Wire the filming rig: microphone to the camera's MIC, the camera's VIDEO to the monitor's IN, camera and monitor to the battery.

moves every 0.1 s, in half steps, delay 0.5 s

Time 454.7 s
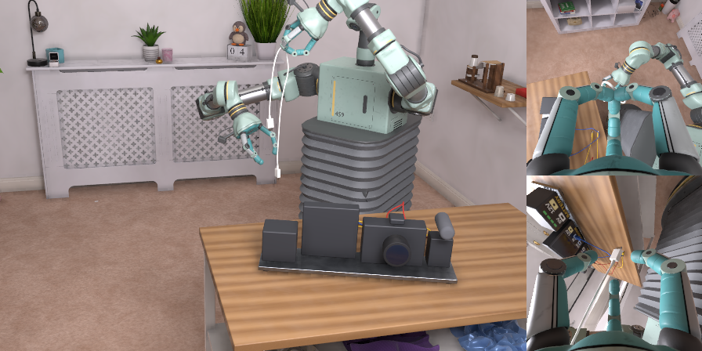C521 R506666722551574456555512583056t500464647i531518646m469518647e459650810 L519580710432570520472450582000t500508633i506496633m493496633e602591680

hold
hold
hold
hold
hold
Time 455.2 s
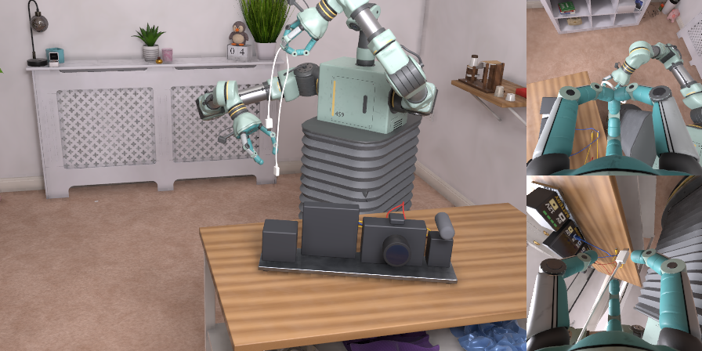C521 R506666722551574456555512583056t500464647i531518646m469518647e459650810 L519580710432570520472450582000t500508633i506496633m493496633e602591680

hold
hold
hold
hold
R513502505507510501500t500505500i496498501m505497500
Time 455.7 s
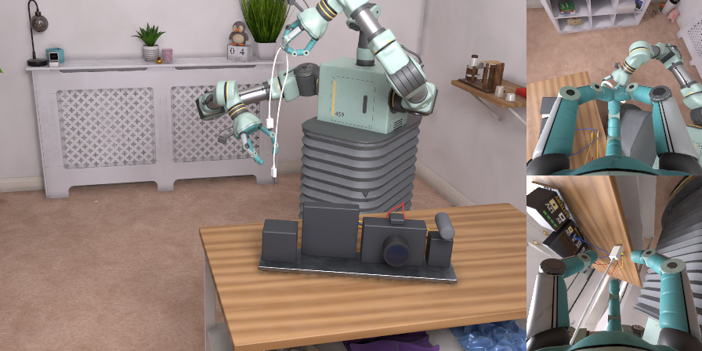C521 R506666722551574456555512583056t500464647i531518646m469518647e459650810 L519580710432570520472450582000t500508633i506496633m493496633e602591680

R527508509514522502500
R546516515525538501500t500504500i496498500
R559522520534550501500t500504499i495497498m505497498
R562526516538556501500t500501500i498499500m501499500
R560526508538554501500
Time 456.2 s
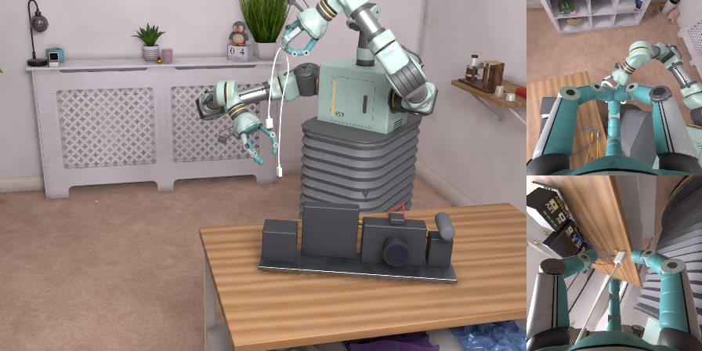C521 R506666722551574456555512583055t500464647i531518646m469518647e459650810 L519580710432570520472450582000t500508633i506496633m493496633e602591680

R547526492532548502500
R537524480527538500500
R524520472519528502500
R516516474513518500500
R509508482507510501500
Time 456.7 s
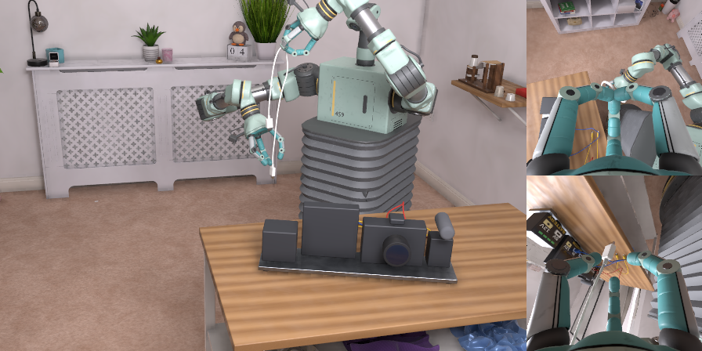C521 R514671724538583459575498566043t500470646i526515646m475515646e460649803 L519580710432571520472450582000t500508633i506496633m493496633e602591680

hold
hold
hold
hold
Rt500494500i489493501m510494502
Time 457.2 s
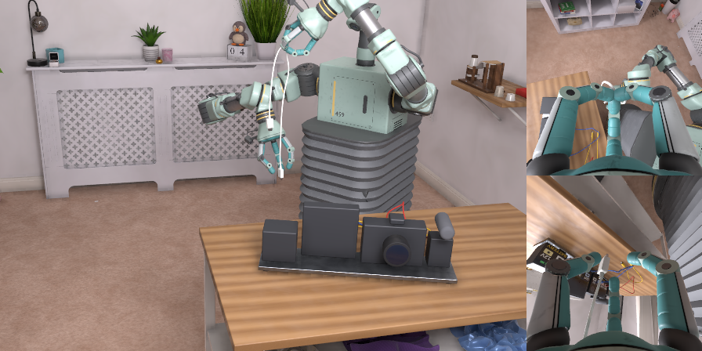C521 R520676721529589465588490546044t500470647i526515647m474515647e463649792 L519580710432570520472450582000t500508633i506496633m493496633e602591680

Ri490494502
Ri488493500m512493500
Ri486492497m514492497
hold
hold
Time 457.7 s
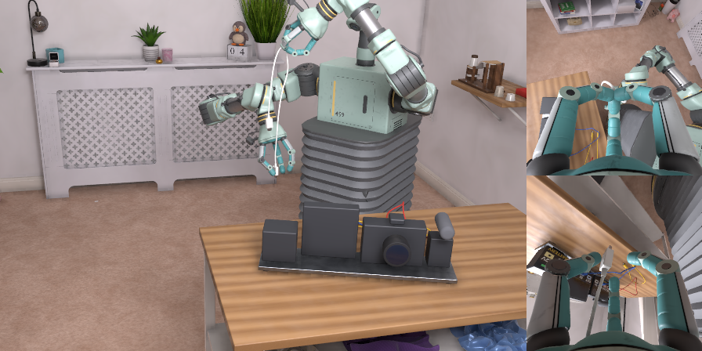C521 R520676720529589465588489545043t500470647i526515647m475515647e463649792 L519580710432570520472450582000t500508633i506496633m493496633e602591680

hold
Rm502499499
hold
hold
hold
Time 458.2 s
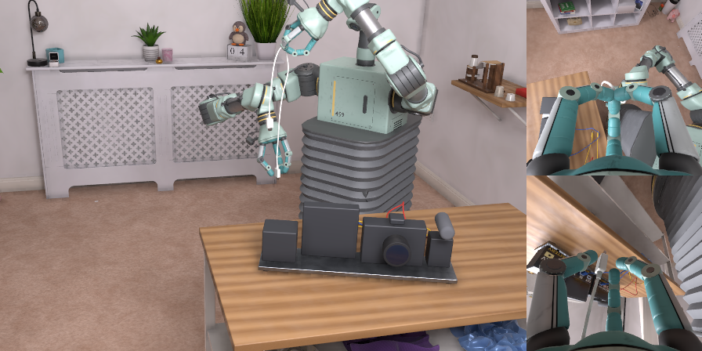C521 R520676720529589465588489545019t500464647i507504646m492504646e463649792 L519580710432570520472450582000t500508633i506496633m493496633e602591680

hold
hold
hold
hold
hold
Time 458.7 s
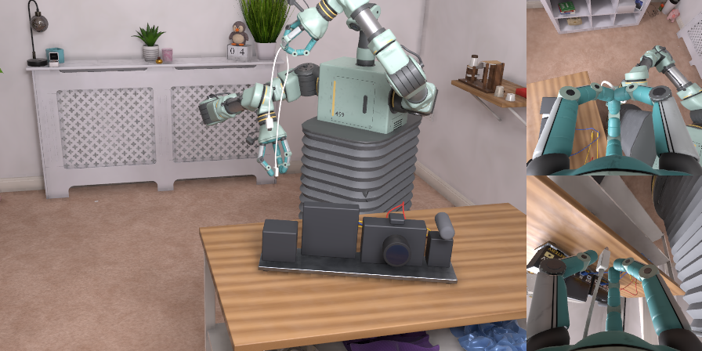C521 R520676720529589465588489545018t500464647i507503646m493504646e463649792 L519580710432570520472450582000t500508633i506496633m493496633e602591680

hold
hold
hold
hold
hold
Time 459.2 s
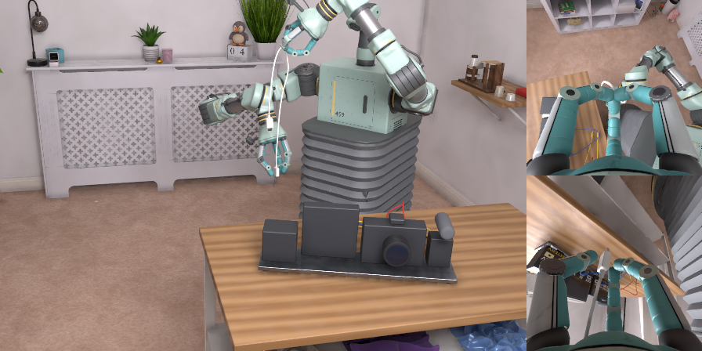C521 R520676720529589465588489545018t500464647i507503646m493504646e463649792 L519580710432570520472450582000t500508633i506496633m493496633e602591680

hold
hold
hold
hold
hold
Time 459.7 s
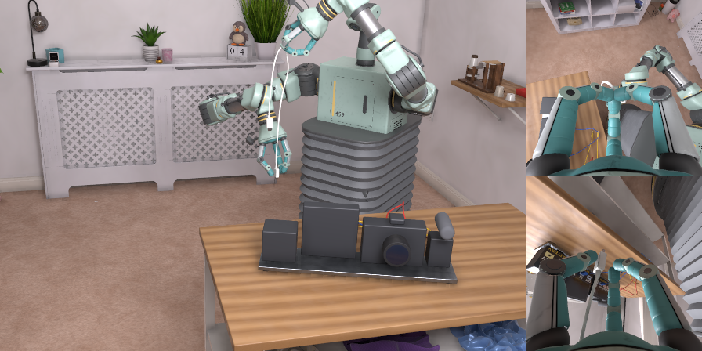C521 R520676720529589465588489545018t500464647i507503646m493504646e463649792 L519580710432570520472450582000t500508633i506496633m493496633e602591680

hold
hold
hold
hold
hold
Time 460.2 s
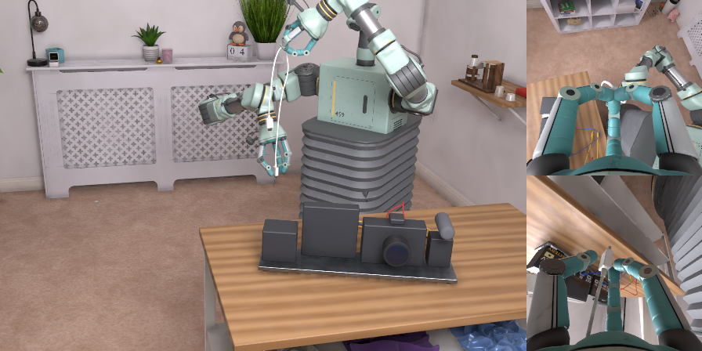C521 R520676720529589465588489545018t500464647i507503646m493504646e463649792 L519580710432570520472450582000t500508633i506496633m493496633e602591680

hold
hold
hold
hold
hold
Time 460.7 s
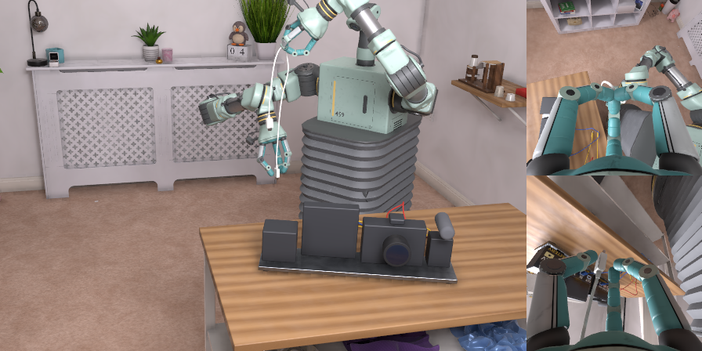C521 R520676720529589465588489545018t500464647i507503646m493504646e463649792 L519580710432570520472450582000t500508633i506496633m493496633e602591680

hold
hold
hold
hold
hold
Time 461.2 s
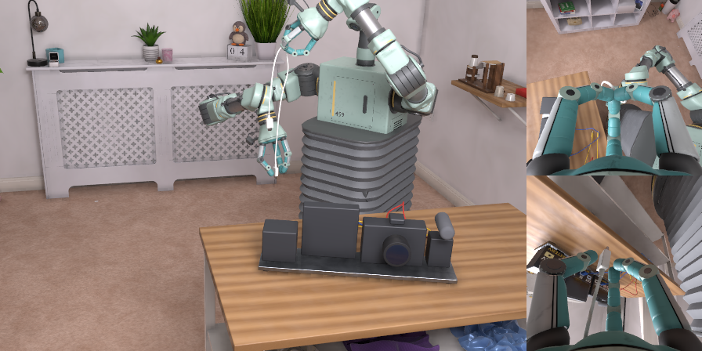C521 R520676720529589465588489545018t500464647i507503646m493504646e463649792 L519580710432570520472450582000t500508633i506496633m493496633e602591680

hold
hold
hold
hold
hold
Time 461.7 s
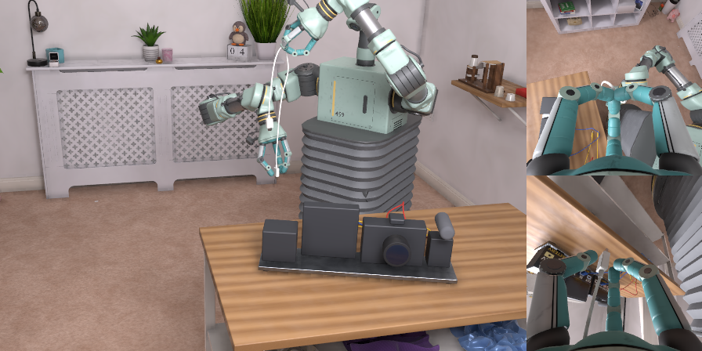C521 R520676720529589465588489545018t500464647i507503646m493504646e463649792 L519580710432570520472450582000t500508633i506496633m493496633e602591680

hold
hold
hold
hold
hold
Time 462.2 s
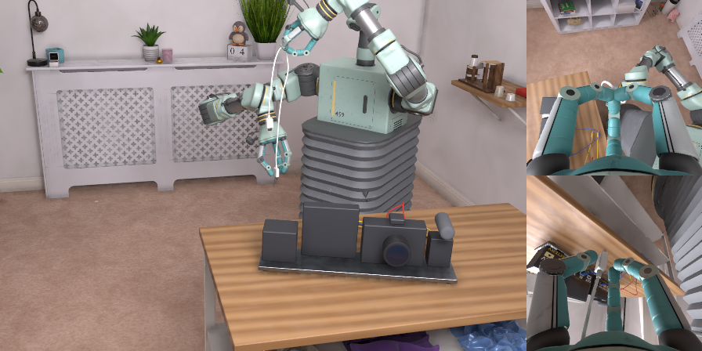C521 R520676720529589465588489545018t500464647i507503646m493504646e463649792 L519580710432570520472450582000t500508633i506496633m493496633e602591680

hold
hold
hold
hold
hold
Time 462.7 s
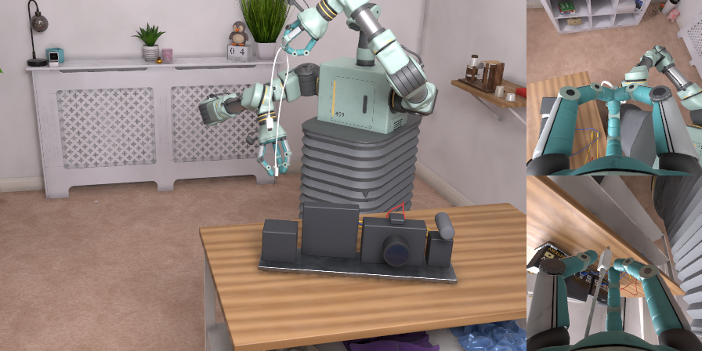C521 R520676720529589465588489545018t500464647i507503646m493504646e463649792 L519580710432570520472450582000t500508633i506496633m493496633e602591680

R500496500499502503500t500502500i499500500m502500500
R497494499498502505500t500505500i497499500m504498500
hold
R498494501t500505500i496499500
Rt500505500m503499499
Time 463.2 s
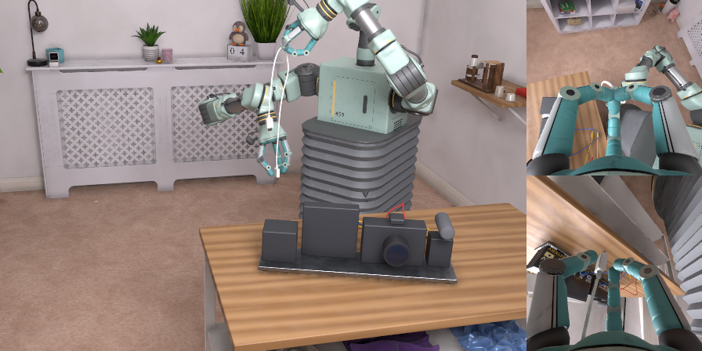C521 R520676720529589465588489545018t500464647i507503646m493504646e463649792 L519580710432570520472450582000t500508633i506496633m493496633e602591680

Rt500505500
Rt500505500i497499499
Rt500505500
Rt500505500
Rt500505500
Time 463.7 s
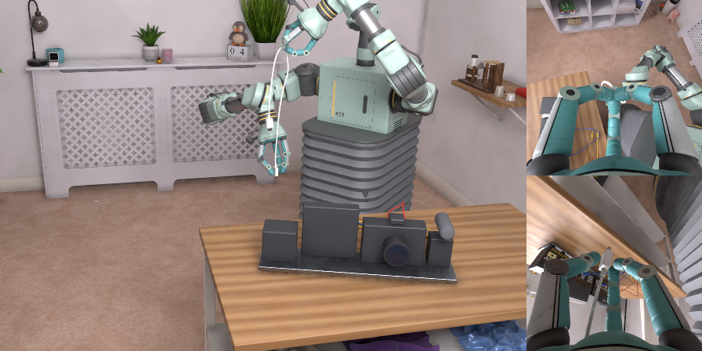C521 R519676720527590464589492545013t500470647i507503647m494503648e463648791 L519580710432570520472450582000t500508633i506496633m493496633e602591680

Rt500506498i489495494m510495494
Rt500520490i473485478m527485478
Rt500532480i461479459m539478459
Rt500534476i459478451m542478451
Rt500534477i459478452
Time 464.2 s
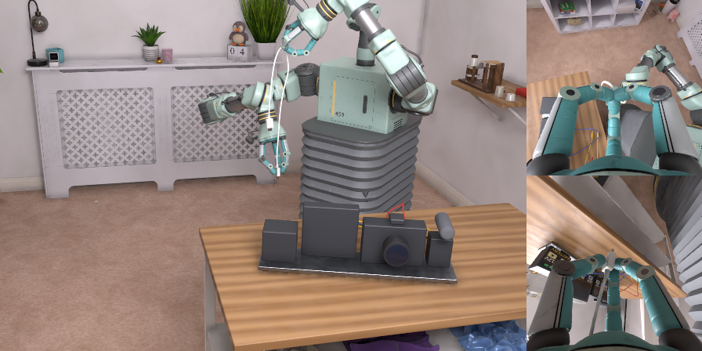C521 R519676720526590464589492545008t500477647i506503648m493503648e463648791 L519580710432570520472450582000t500508633i506496633m493496633e602591680

Rm541478452
hold
hold
Re496488502
Re491464504
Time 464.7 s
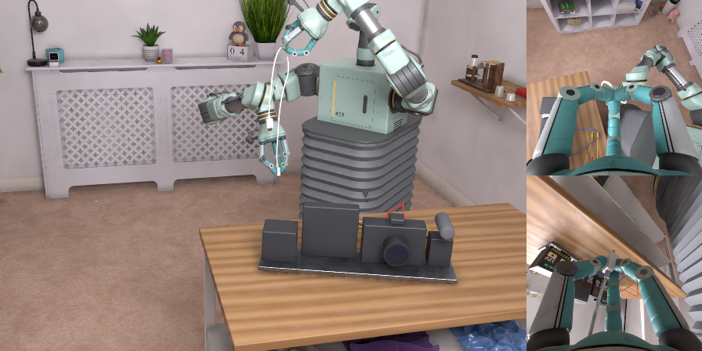C521 R519676720526590464589492545003t500481645i504501646m495501646e463648791 L519580710432570520472450582000t500508633i506496633m493496633e602591680

Re485438510
Re483420511
Re484414512
Re489416510
R503496501500500500500e492414506
R503496501e496412506
Re501412502
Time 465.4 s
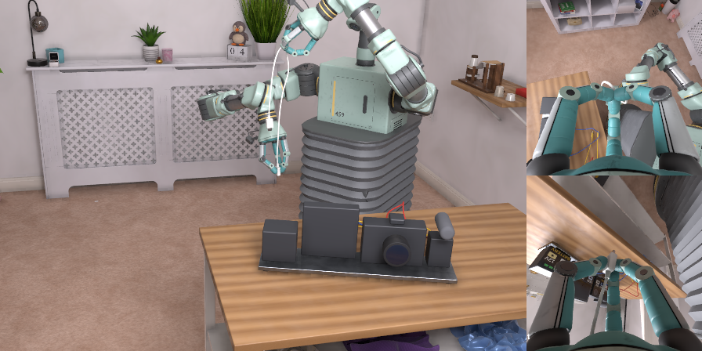C521 R519676720526590464589492545003t500481645i504501646m495501646e461641793 L519580710432570520472450582000t500508633i506496633m493496633e602591680

Re504412503
Re509408500
Re515408495
Re521406492
Re524408490
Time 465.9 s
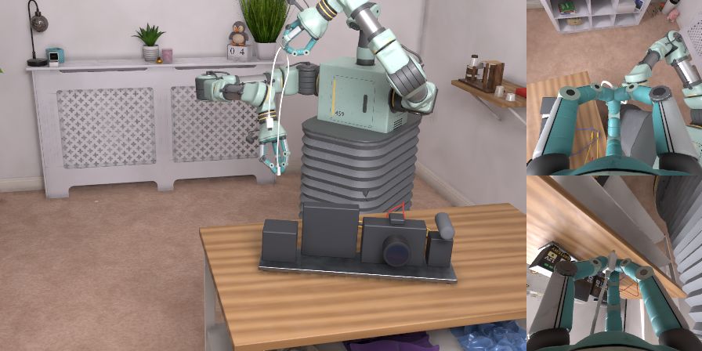C521 R520676720526590464589492545003t500481645i504501646m495501646e459623794 L519580710432570520472450582000t500508633i506496633m493496633e602591680

R501498502e530408488
Re535410485
Re540410482
Re547412477
Re552414474
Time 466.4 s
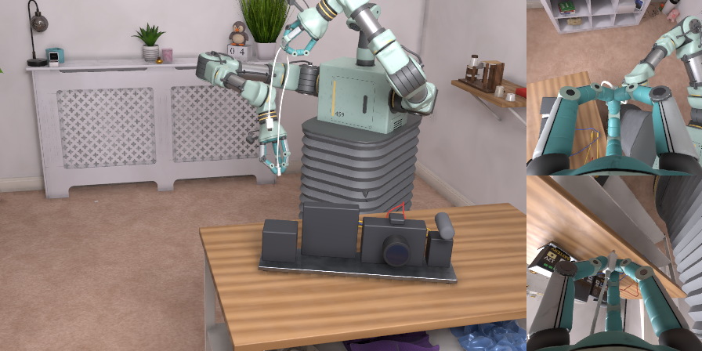C521 R520676720526590464589492545003t500481645i504501646m495501646e462605794 L519580710432570520472450582000t500508633i506496633m493496633e602591680

R504496498499498498500e545432478 L508498498
R510498493492494493500e515480490 L519504488498502496500
R521500483486488485500e479542502 L537508475496502493500
R533504472479480475500e443604515 L557516461493504490500
R543506461472472465500 L574520448491506487500
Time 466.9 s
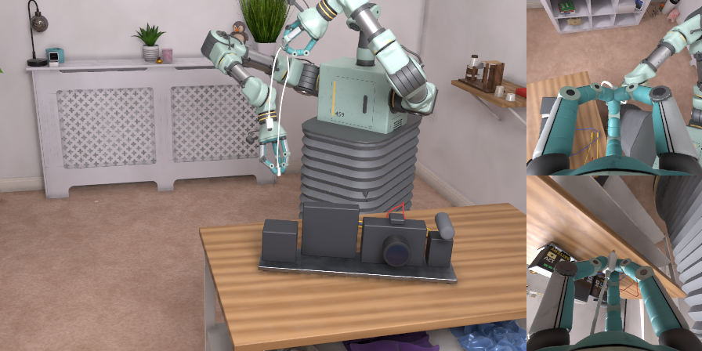C521 R520676720526590464589492545003t500481645i504501646m495501646e470587791 L519580710432570520472450582000t500508633i506496633m493496633e602591680

R551508450463466456500 L592528434488508481500
R558508442457462450500 L607532423488508479500
R565510437452462448500 L615534416487508478500
R567510433449462451500 L617536416487510478500
R569514432446466464500 L608538415488510477500
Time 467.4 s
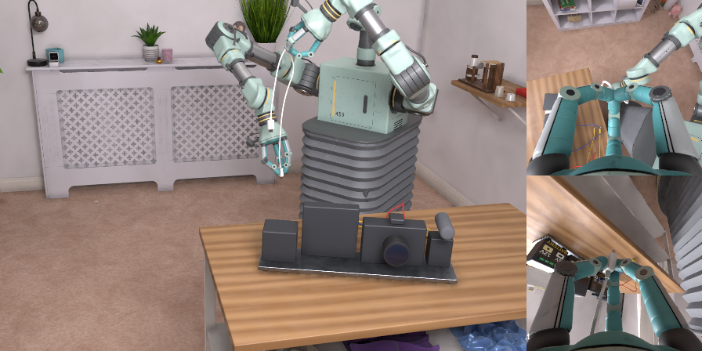C521 R523676717536584460585488552003t500481645i504501646m495501646e467593791 L525582706435573519471452583000t500508633i506496633m493496633e608591678

R571516431446470480500 L595540417488510477500
R575522431445480502500 L581544420488508477500e557502498
R575524434447488519500e539540430 L567544427489508478500
R566520445453496528500e533488428 L549538440492506484500
R554516456461500530500e528446430 L533530455494506487500
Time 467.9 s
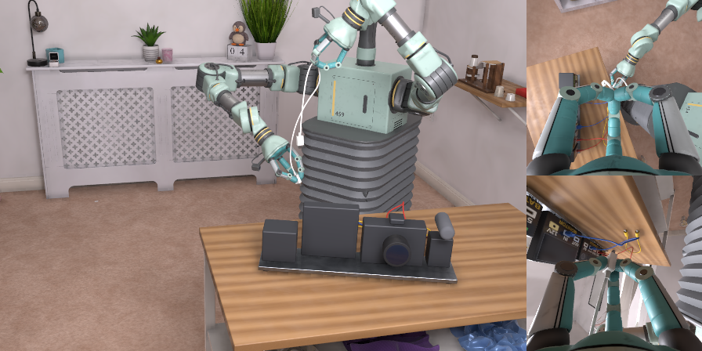C521 R536677704570554454563482575003t500481645i504501646m495501646e461632790 L545589690446583516470464588000t500508633i506496633m493496633e627590674

R546512466468502529500 L523524464495504489500
R544512472471504528500 L518522469494504492500
R548512470468504529500e585338384 L518524464493504490500
R551516464464504536500e620342372 L523528457495504489500
R551520455459506543500e637384376 L527532451494506487500
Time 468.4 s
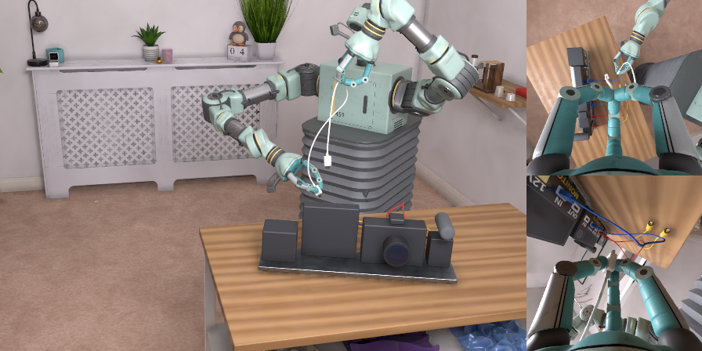C521 R549681691574541447553512584003t500481645i504501646m495501646e467640778 L560598675459590513471474592000t500508633i506496633m493496633e637590674

R557526445453510550500 L532540444493506486500
R565530437445512556500 L533544437492508484500
R572532433441512561500 L536548433491508482500
R577534431440512563500e638546418 L535550431491508482500
R575534434442510560500e606580439 L526554436490508480500
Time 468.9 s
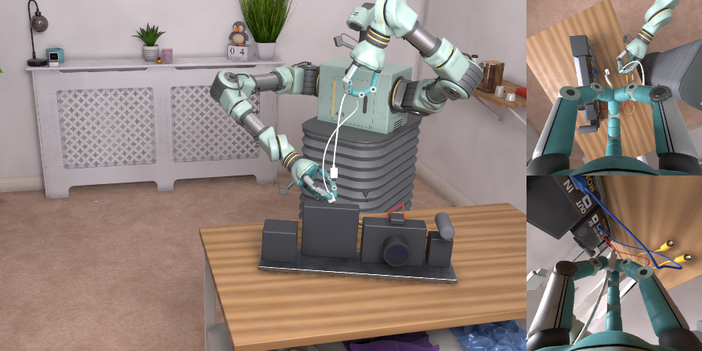C521 R559685684565542437549540577003t500481645i504501646m495501646e484613756 L564603667465593511472479594000t500508633i506496633m493496633e639590674

R571532440447510555500e581602456 L512560443490508480500
R557528449453508545500e558604469 L485568456490508480500
R546524457462508537500e547592481 L459578471491508482500
R529520468473506527500e529576490 L429586488493508481500
R517514476480504519500e516560496 L407596501493508481500
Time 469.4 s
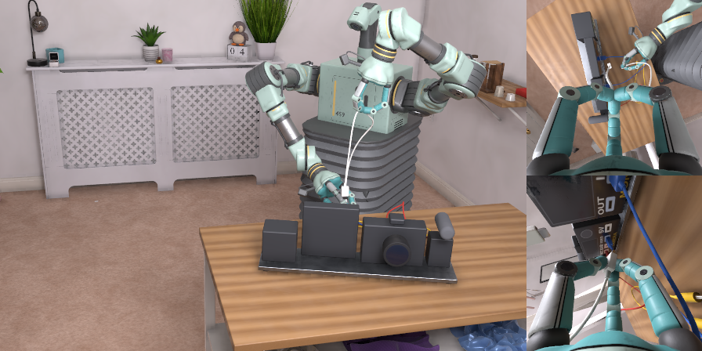C521 R571691670545537419530579553003t500481645i504501646m495501646e512613738 L571613654476597508475486596000t500508633i506496633m493496633e640590674

R507514483487502513500e509548500 L398602510494508483500
R502510486489502510500e499542503 L400604509495508485500
R500510487491502509500e502536504 L419600502495506489500
R501512488493500508500e497538504 L441602493496504491500
R498510487493500508500e500532504 L471596481
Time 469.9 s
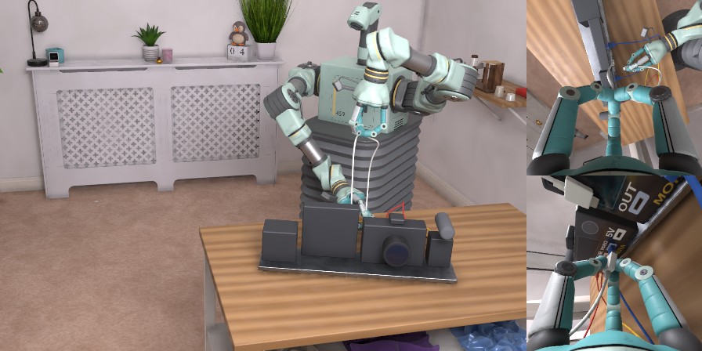C521 R581696660532524408507596528003t500481645i504501646m495501646e521630734 L566627646489599503479494598000t500508633i506496633m493496633e629594673

R498510487492500506500e500534504 L492594475498502496500
R496508488494502505500e498534505 L507586470
R497508490494502505500e498532505 L514576469
R498506492496502504500e496530506 L514562475
R500504496496500504500e496526506 L513548480
